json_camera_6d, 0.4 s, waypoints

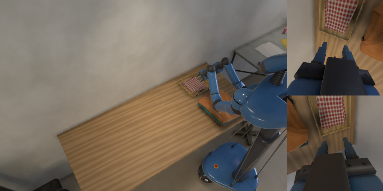R 668 -231 2354, -25 31 92, -50 -85 16, 50. L 534 -162 2305, -20 30 93, 50 85 -16, 50. Base. Camera 2741, -3 -64 -77
{"right": {"position": [0.668, -0.231, 2.354], "rotation": [-0.829, 0.422, -0.367, -0.502, -0.851, 0.155], "gripper": 0.050}, "left": {"position": [0.534, -0.162, 2.305], "rotation": [0.842, -0.436, 0.318, 0.501, 0.850, -0.162], "gripper": 0.050}, "base": [0.000, 0.000, 0.000]}

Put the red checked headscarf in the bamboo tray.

{"right": {"position": [0.667, -0.264, 2.315], "rotation": [-0.829, 0.422, -0.367, -0.502, -0.851, 0.156], "gripper": 0.050}, "left": {"position": [0.533, -0.196, 2.267], "rotation": [0.842, -0.436, 0.318, 0.502, 0.850, -0.163], "gripper": 0.050}, "base": [0.000, 0.000, 0.000]}
